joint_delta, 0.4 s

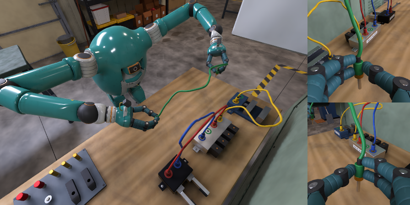R joints 109 103 -88 123 -24 13 -151, 543 -183 147, 56 76 -34, 81 -59 3, 7, tips 0 -12 144, 12 12 146, -12 13 146. L joints 127 107 -103 116 -36 23 -148, 560 243 155, 58 -68 -44, -80 -57 -17, 7, tips 0 12 145, 12 -12 146, -12 -12 147. Torso joints 389. Base. Camera 787 -375 586, -52 42 -75, 68 73 -6

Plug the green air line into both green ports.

R782378186548567197512493t500520490i500485493m500483492 L529489421533520300508493t500470482i500522489m500526487 B500500500
